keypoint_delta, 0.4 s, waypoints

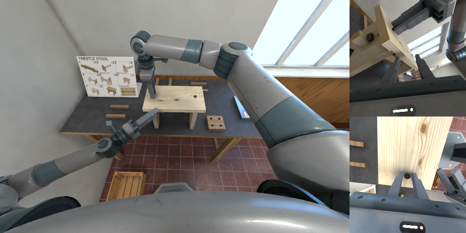R -122 460 489, 2 100 -2, -3 -2 -100, 30. L -100 474 364, 70 0 71, 24 -94 -25, 50. Base. Head -4 54. Camera 699, 0 81 59, 100 0 0

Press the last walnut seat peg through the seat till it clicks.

R501492499499500497499500506 L501500500 B500499501
